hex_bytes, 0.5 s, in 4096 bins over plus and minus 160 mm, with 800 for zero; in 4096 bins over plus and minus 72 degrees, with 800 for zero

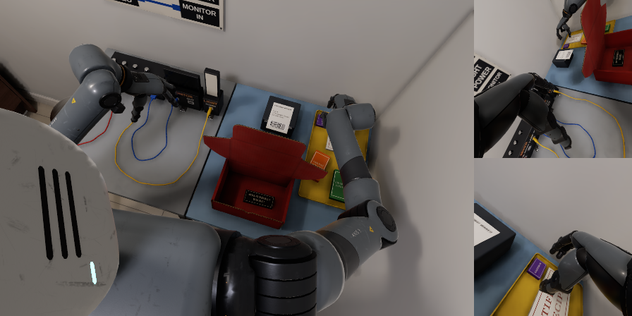R 370 856 572, -4 99 10, 22 -9 97, 62, tips 17 8 124, 27 86 125, 6 86 125, -13 40 66. L -200 677 459, -7 100 -5, -82 -9 -57, 96, tips 17 13 122, 29 -106 123, 6 -107 125, -18 -107 121. Base. Camera 950, 4 91 42, 100 -4 0

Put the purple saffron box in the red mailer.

82C87E9E28677B08375A2800800800800800800800800800800800800800800800800800800000800800800800800800800800800800800800800800800
